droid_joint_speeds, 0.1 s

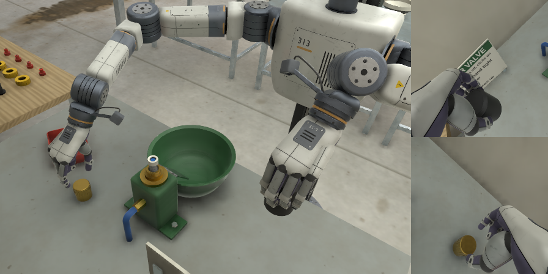R joints 86 56 -96 79 74 -45 25, 677 -370 866, 1 0 -100, 100 9 1, 35, tips 15 12 124, 15 81 126, 6 44 74, -10 40 66, -22 39 59. L joints 105 40 -85 107 74 -81 58, 567 115 1072, 0 0 -100, -99 17 0, 47, tips 15 -13 124, 21 -75 125, 4 -76 125, -12 -68 122, -28 -70 110. Torso joints 631. Base. Camera 962 214 1508, -63 -42 -65, -59 81 5

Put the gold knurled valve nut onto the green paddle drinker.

[-0.18, -0.03, -0.01, -0.06, -0.09, 0.17, 0.04, 0.64, 0.000, 0.000, 0.000, 0.000, 0.000, 0.000, 0.000, 0.000, 0.000, 0.000, 0.000, 0.000, 0.000, 0.000, 0.000, 0.00, -0.01, 0.00, -0.01, 0.00, 0.00, 0.00, 0.67, 0.000, 0.000, 0.000, 0.000, 0.000, 0.000, 0.000, 0.000, 0.000, 0.000, 0.000, 0.000, 0.000, 0.000, 0.000, 0.000, 0.000, 0.000, 0.00]
